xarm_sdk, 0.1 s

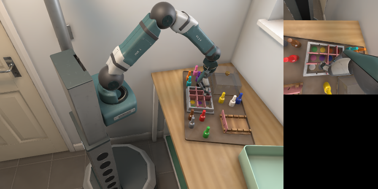R 554 -167 96, 17 -60 -79, -15 77 -62, 0, tips 50 51 115, 21 48 121, 5 41 64. Base. Camera -179 -677 908, 36 61 -71, 85 -52 -2
arm.set_servo_cartesian([553.6, -166.6, 95.6, -141.8, 2.3, -167.3])
arm.set_gripper_position(0)
arm.move_thumb(49.6, 50.5, 115.1)
arm.move_index(21.1, 47.6, 120.5)
arm.move_middle(5.4, 40.7, 63.6)
base.move(0.0, 0.0, 0.0)

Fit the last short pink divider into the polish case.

arm.set_servo_cartesian([550.3, -201.3, 96.0, -141.6, 3.6, -176.8])
arm.move_thumb(48.9, 50.6, 114.8)
arm.move_index(21.1, 47.8, 120.6)
arm.move_middle(5.4, 40.7, 63.5)
